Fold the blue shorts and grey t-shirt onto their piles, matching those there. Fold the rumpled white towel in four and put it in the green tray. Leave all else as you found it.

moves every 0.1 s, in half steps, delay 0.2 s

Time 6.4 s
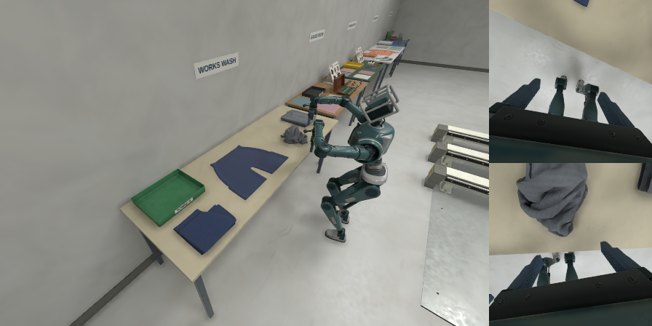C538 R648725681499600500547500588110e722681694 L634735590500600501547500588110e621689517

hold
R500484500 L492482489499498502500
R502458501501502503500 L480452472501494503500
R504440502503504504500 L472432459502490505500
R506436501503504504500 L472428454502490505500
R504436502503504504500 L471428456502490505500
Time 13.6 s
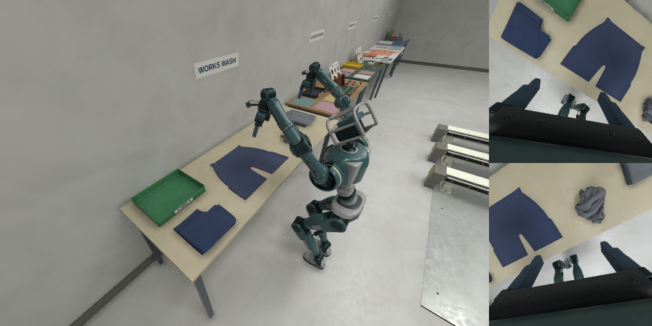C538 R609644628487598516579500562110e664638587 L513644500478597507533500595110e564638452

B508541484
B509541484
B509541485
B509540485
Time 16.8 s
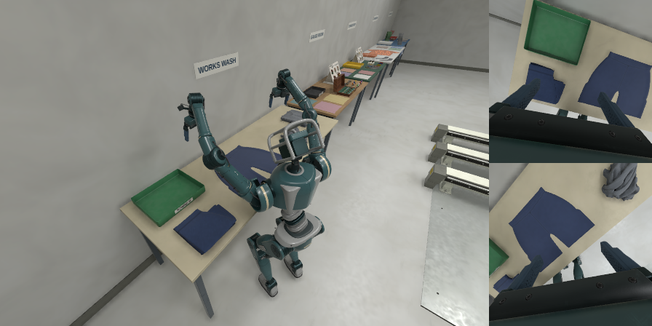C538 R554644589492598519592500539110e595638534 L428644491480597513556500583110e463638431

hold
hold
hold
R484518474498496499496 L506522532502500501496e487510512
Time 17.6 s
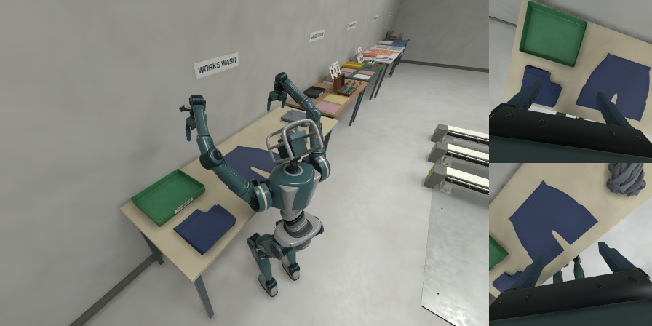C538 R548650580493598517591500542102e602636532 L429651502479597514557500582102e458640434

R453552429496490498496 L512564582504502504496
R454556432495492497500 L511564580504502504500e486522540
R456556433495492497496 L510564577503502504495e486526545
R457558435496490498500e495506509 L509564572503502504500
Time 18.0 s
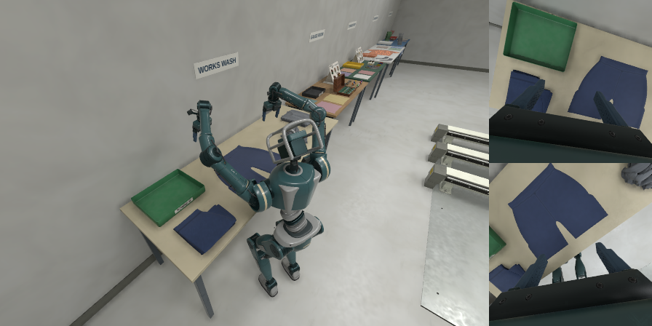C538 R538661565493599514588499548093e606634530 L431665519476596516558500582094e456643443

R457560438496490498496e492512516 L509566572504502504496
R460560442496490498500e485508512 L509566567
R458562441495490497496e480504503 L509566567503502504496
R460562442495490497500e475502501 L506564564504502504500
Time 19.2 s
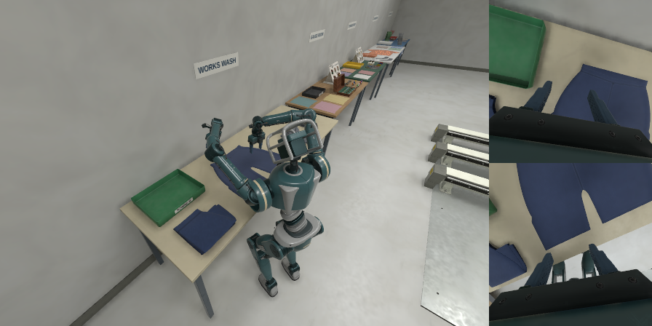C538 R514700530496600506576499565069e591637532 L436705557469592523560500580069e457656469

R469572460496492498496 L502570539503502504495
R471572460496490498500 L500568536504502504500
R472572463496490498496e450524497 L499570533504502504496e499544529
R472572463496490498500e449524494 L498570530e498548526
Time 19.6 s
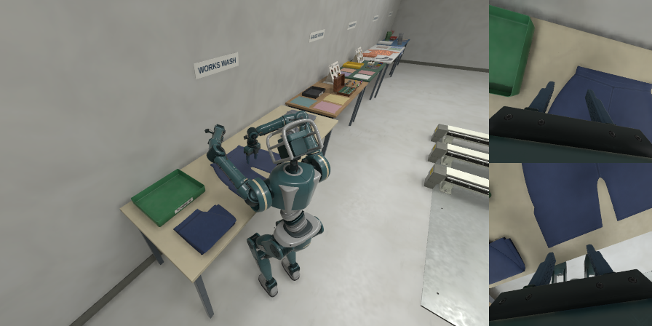C538 R506717520498600503571499570060e578643532 L436722566467591526561500579060e457666478

R472572466496492498500e449528494 L497572528503500504500
R473574469498492499500 L495572527504500504500
R475576469498494499497 L495572522504502504497
R476578472500494500500 L496572521
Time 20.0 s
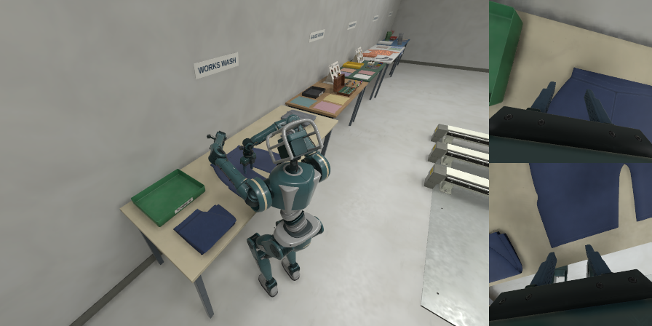C538 R501731514500600501567499574056e570647531 L435735572465590527562500579056e457674482

R475582474 L496574521503500504500
R476584477499496502500 L495576518503500504500
R480586478499496502497e457570514 L496576516503500504497
R480588478500496500500e463590528 L495576513503500504500
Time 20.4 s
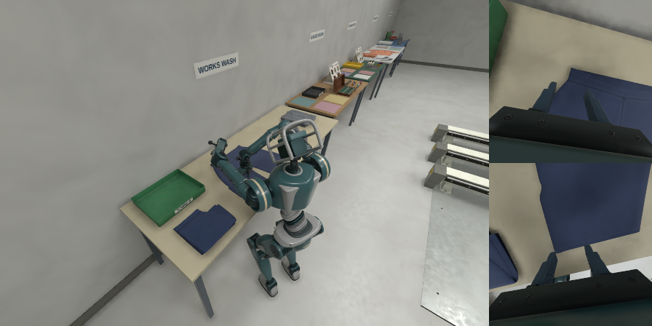C538 R496748508500600500565499576053e559655529 L434751576463588529562500579053e459683487

R481588479500496500500e466600528 L496576512503500504500e505562512
R487562487e479572519 L496554504e500550504
R494528495 L496524500
R498504499
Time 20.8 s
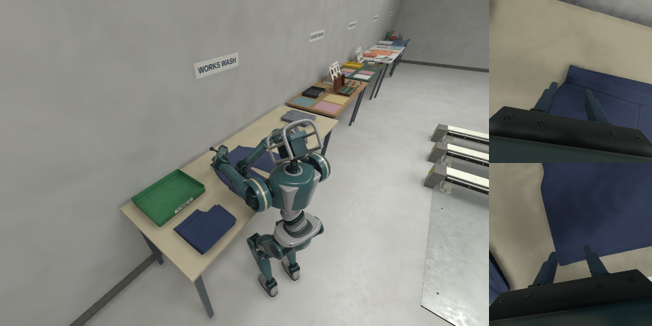C538 R492766504501600500562500578050e550673533 L434767579461587530562500579050e461695491

L502498501
hold
R502508501e501514507 L501506503
R502520501e502530514 L504516504
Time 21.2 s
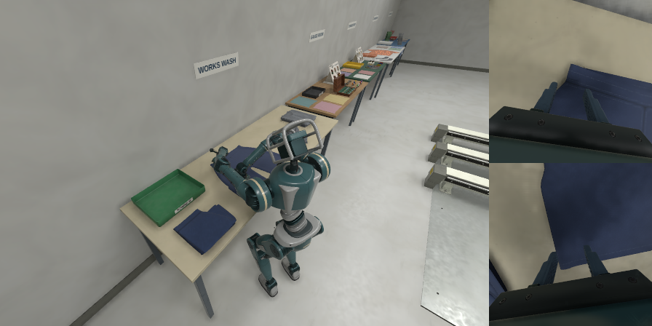C538 R491768503500600500562500578050e549677534 L433768579461587531562500579050e461698491

R503528504e501528512 L507524508
R503530504e500526509 L507524508
R504522502e502524510 L504516504
L501508503
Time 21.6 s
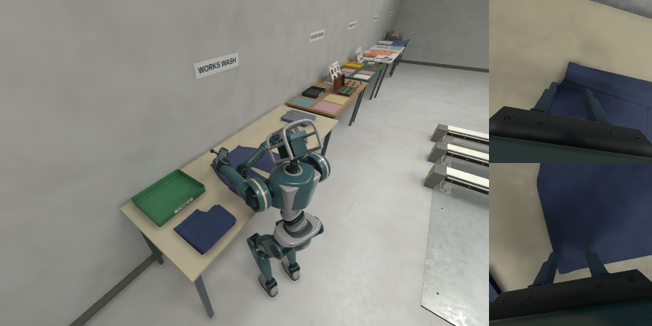C538 R492772504500600500562500578050e549681536 L434772580461587531562500579050e463700492

hold
hold
hold
R500502500
R500504500 L499502502
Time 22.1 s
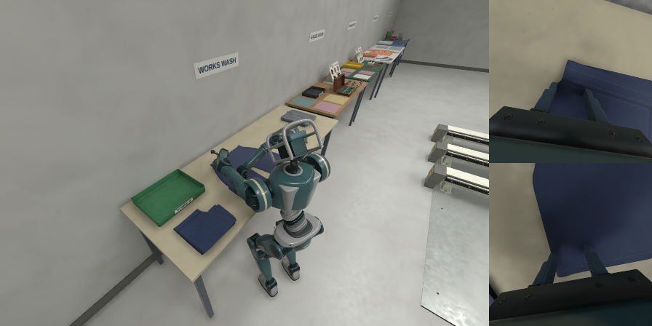C538 R492774504500600500562500578050e549684537 L434773581461587531562500579050e464702493

R500506500 L497506501
R499506502 L497508501
R500506500 L496504503
R500506500 L498504504
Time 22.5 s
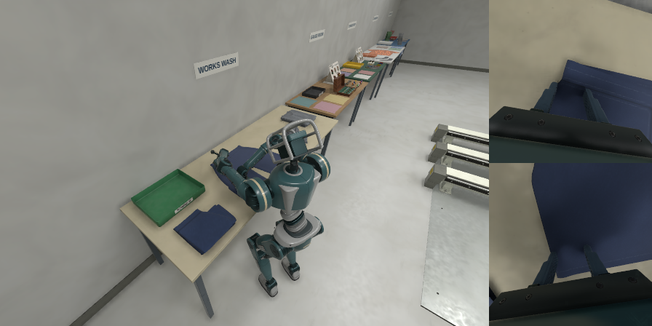C538 R492775504500600500562500578050e549685537 L434774581461587531562500579050e464703493

R500508500 L499506502
R500506500500498500492 L497506501500500500493
R502506501 L499506502
R503506504500500500490 L503506504500500500490
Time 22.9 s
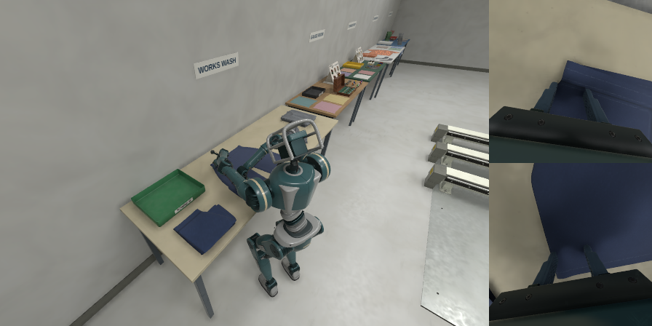C538 R492775504500600500562500578049e549685537 L434774581461587531562500579049e465704494

R504506504498500499494 L502506505500500500493
R506506505498500499490 L502508505500500500490
R506506505 L504508506
R506506505500500500494 L504508504497500501494
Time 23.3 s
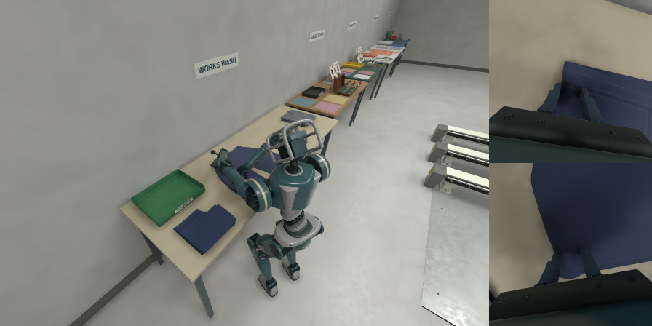C538 R492775505500600500562500579030e550685538 L434774583461586532562499578030e466705495

R506506505 L504508506
R506506505500500500493 L504508506500500500493
R506506505 L505508507
R506506505498500499493 L504508504498500499493
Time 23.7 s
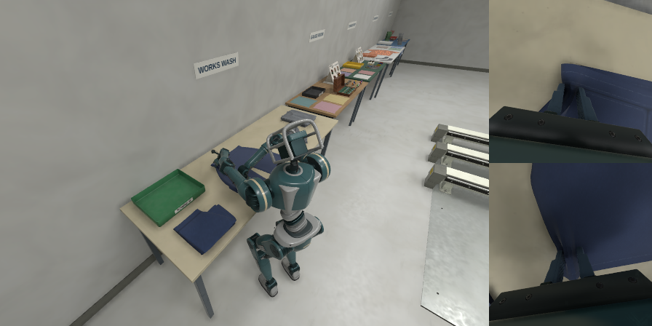C538 R493775506499600501562500579020e550685539 L435774584460586531562500579021e468706496

R507506508 L505508507
R506506505499500497493 L504508506500500500495
R506506505501500498494 L506508505
R506508505500500500494 L504510504
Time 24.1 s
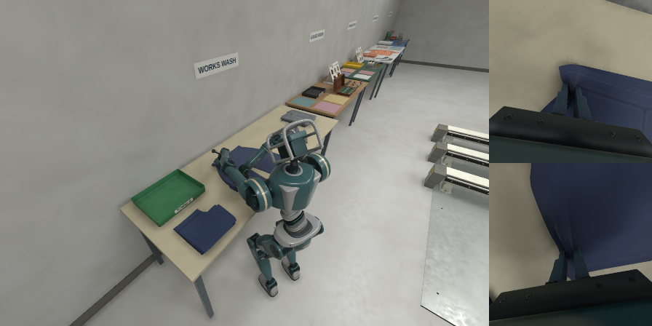C538 R494775507499600500562500579012e551684540 L436774585461587531562500579009e471707497

R507506508498500499494 L505510507
R507506508499500497494 L505508507
R506508505 L504508504
L504510502
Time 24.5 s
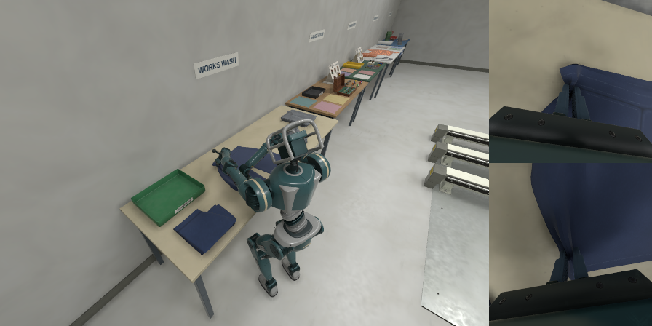C538 R495775508499600500562500579011e552684541 L437774586460586531562500579008e472708498

R504506502
hold
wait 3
R503482504500502500500 L502496501500502500500
R501458507500504500500 L504482502500504500500
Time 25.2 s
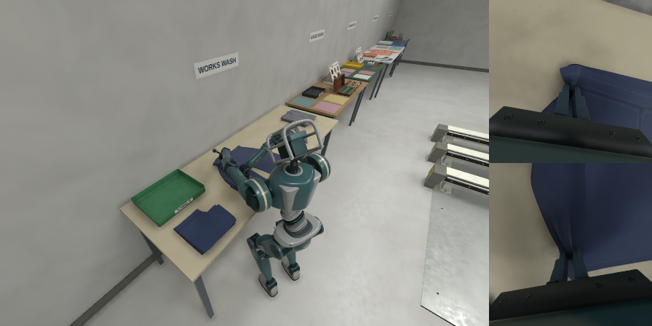C538 R495775509500600500562500579011e553684541 L437774586460586531562500579008e473708498

R500444509498504499500 L503472504501506503500
R504444509499504497500 L503468504503504504500
R505444512501506498500 L503468504503504504500
R506446514500506500500 L504470504504506502500
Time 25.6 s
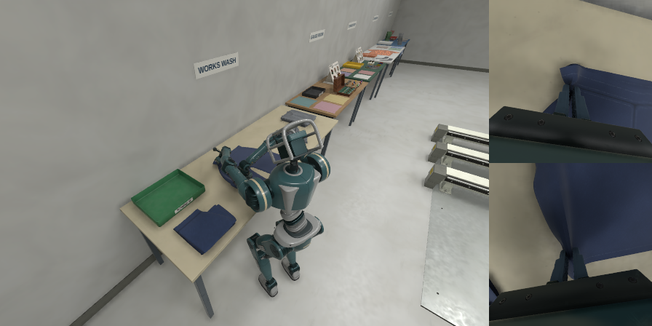C538 R496767510500600500564500577011e555680542 L438770587460586533564500577007e471705497

R508448515497506501500 L504470504504506502500
R510450516496504503500 L504472506503504504500
R512452520496506503500 L506472510503506504500
R514452525496506504500e537474515 L508474511504506502500
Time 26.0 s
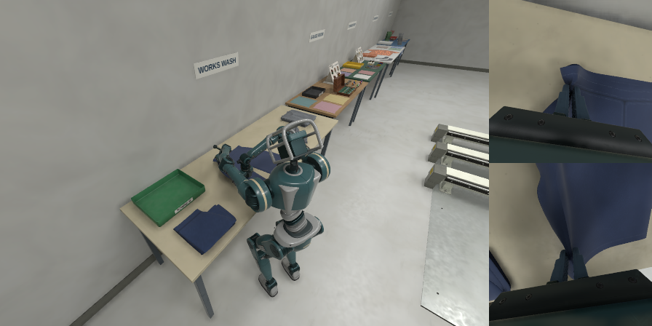C538 R498754514499600499567501574011e561673545 L439763588459584537567500574007e468698496

R517454529496506504500e541474516 L510474512504506502500
R519456530496506504500 L509476513501506503500
R522458531495506502500 L511476514501506503500
R522462531495506502500 L511478514504506502500
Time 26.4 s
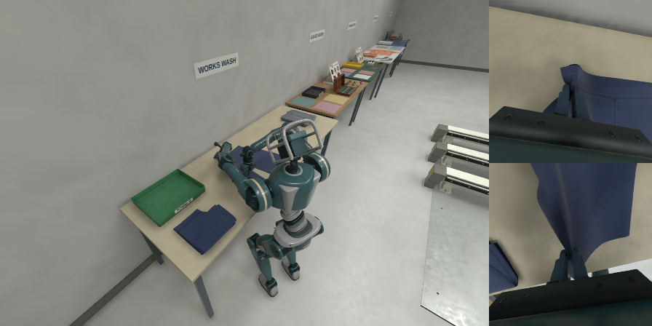C538 R500745518496600496570505571011e568669547 L440758590460582540570500571007e467696495

R514476521 L506486510
R505490507
L500500500
hold
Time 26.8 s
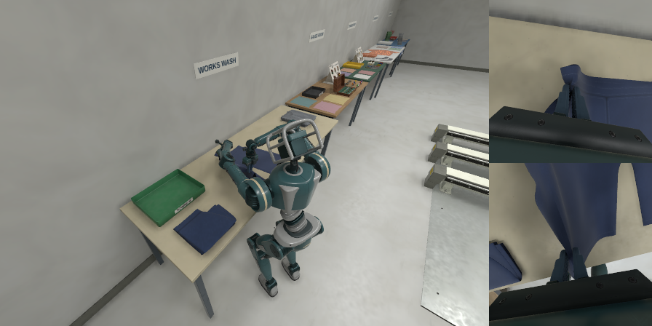C538 R504739524494600494572508569011e576667551 L442754592460581542572500569007e469695496

hold
hold
hold
hold
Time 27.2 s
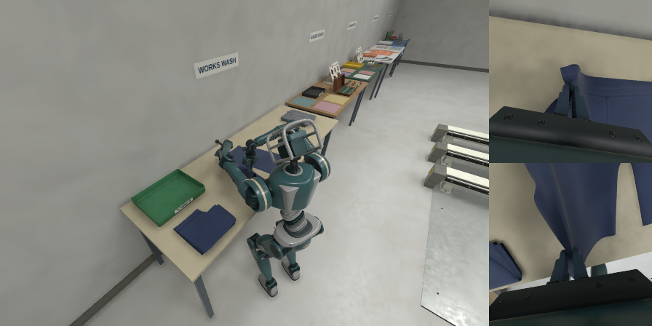C538 R504738524495600494572508569011e576667551 L442755592460581542572500569007e469694496

hold
hold
hold
hold
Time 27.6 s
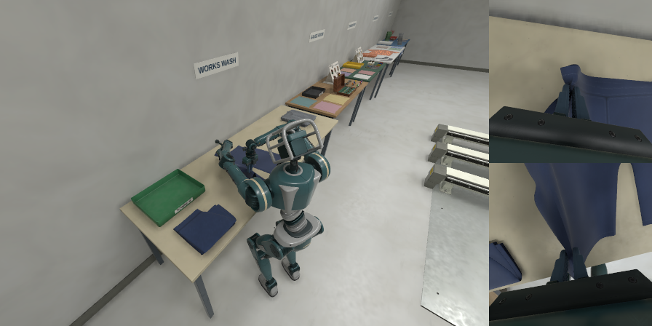C538 R504739524495600494572508569011e576667551 L442755592460581542572500569007e469694496

hold
hold
hold
hold
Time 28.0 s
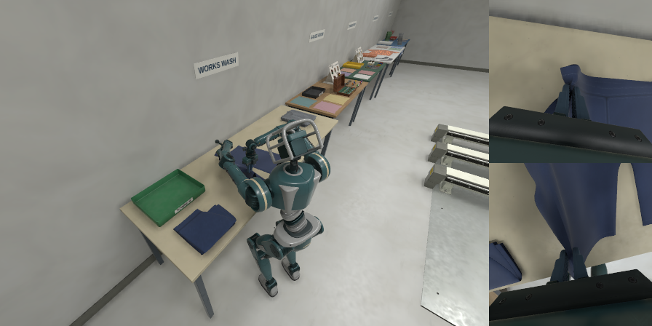C538 R504739524495600494572508569011e576667551 L442755592460581542572500569007e469695496

hold
B500499500
B501497501
B502494503
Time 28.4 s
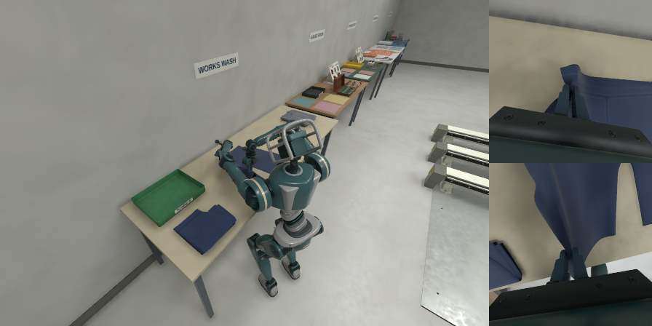C538 R504739524495600494572508569011e576667551 L442755592460582542572499569007e469695496

B502490504
B502487505
B503484506
B504481507
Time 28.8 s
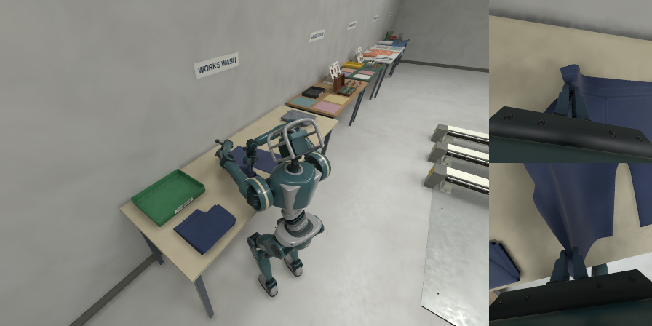C538 R506739525495600494571508570011e577667553 L443755593460582542572499570007e470695497

B505478508
B506476509
B506473510
B506471511
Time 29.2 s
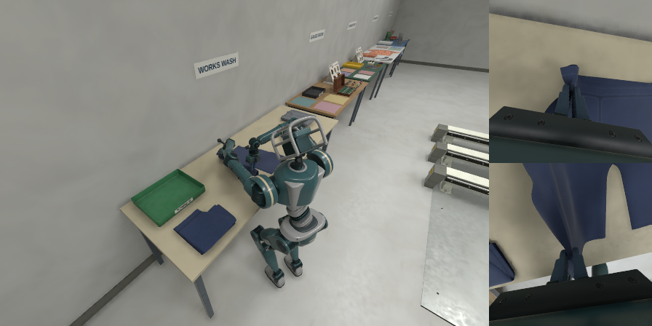C538 R511738531495600494570508571011e582667560 L447755597459581541570499572007e476694502

B507469512
B508467512
B508465513
B508464514
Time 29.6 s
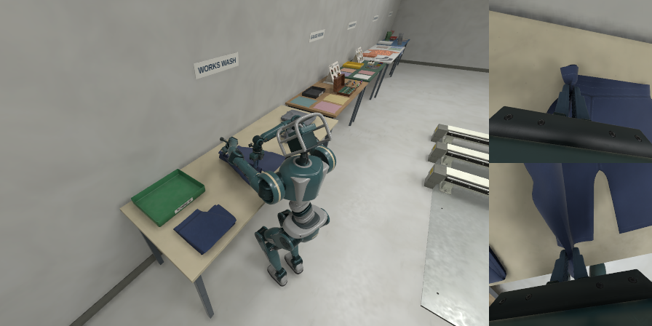C538 R518738538495600493567508574011e588667570 L451755602457581539567499574007e484694508

B508462515
B509462514
B509460515
B509460515
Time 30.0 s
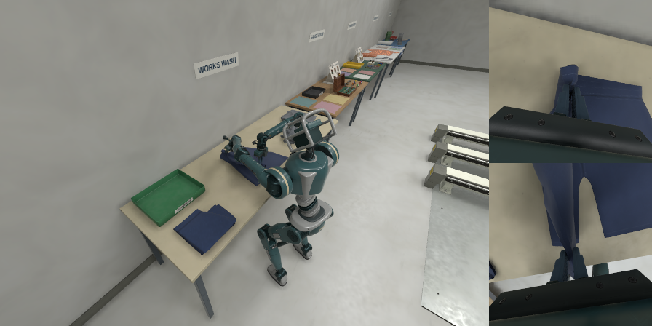C538 R525739546495600493564508576011e593667579 L456755608456581538565499576007e491694514

B509460515
B509460515
B509459516
B509460515
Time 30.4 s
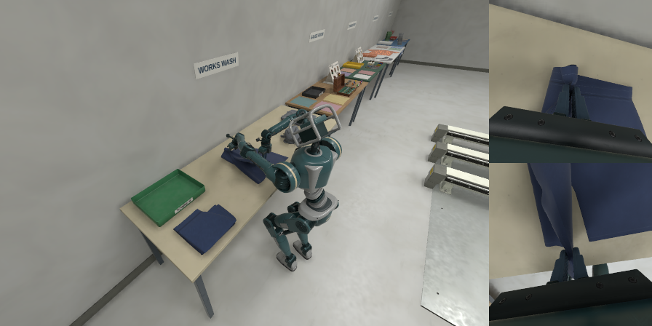C538 R533738556496600493561508579011e599667592 L462755615454581536561499579007e501694522

B509461515
B509462514
B509463514
B508464513
